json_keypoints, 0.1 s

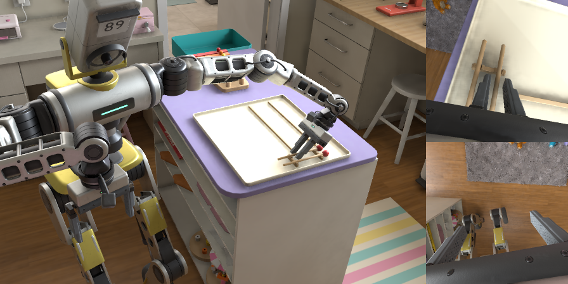R 363 -176 1018, 0 0 -100, 0 -100 0, 110. L 265 575 803, -17 -61 -78, -97 26 1, 22. Base. Camera 1034 -448 1719, -62 53 -58, 63 77 2
{"right": {"points": [363.1, -175.9, 1138.5, 363.1, -110.8, 1018.5, 363.1, -240.8, 1018.5]}, "left": {"points": [285.6, 648.3, 896.1, 245.0, 581.0, 803.0, 285.5, 570.0, 802.8]}, "base": [0.0, 0.0, 0.000]}

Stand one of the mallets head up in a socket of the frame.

{"left": {"points": [285.4, 648.3, 895.9, 255.5, 578.1, 802.8, 274.8, 572.9, 802.6]}, "base": [-0.2, 0.0, 0.000]}
